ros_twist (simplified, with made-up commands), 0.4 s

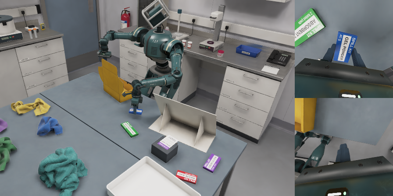R 399 -291 160, -1 -1 -100, 59 -81 0, 0. L 543 357 67, 1 0 -100, -77 -64 0, 50. Base. Camera 1399 1440 1028, -56 -64 -53, -76 64 4

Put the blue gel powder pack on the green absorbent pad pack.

right_twist: {linear: {x: 0.000, y: 0.000, z: 0.000}, angular: {x: 0.00, y: 0.00, z: 0.00}}
right_gripper: {position: 0.000}
left_twist: {linear: {x: 0.004, y: -0.020, z: 0.017}, angular: {x: 0.00, y: 0.00, z: -0.46}}
left_gripper: {position: 0.047}
cmd_vel: {linear: {x: 0.000, y: 0.000}, angular: {z: 0.000}}
